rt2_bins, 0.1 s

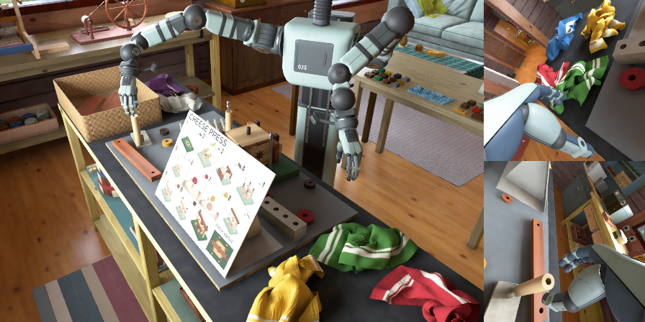R 531 -550 994, 1 0 -100, 93 36 1, 46, tips 13 10 104, 20 68 105, 5 69 105, -8 34 55. L 566 238 972, 0 -1 -100, -79 -61 1, 77, tips 12 5 105, 20 -84 105, 5 -84 105, -8 -34 56. Base. Camera 1566 372 1633, -76 -35 -55, -42 91 0

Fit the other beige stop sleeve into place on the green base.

0 128 128 124 128 128 128 113 128 129 128 128 127 128 128 127 128 128 128 128 128 128 128 128 128 128 14 128 128 128 128 128 128 128 128 128 128 128 128 128 128 128
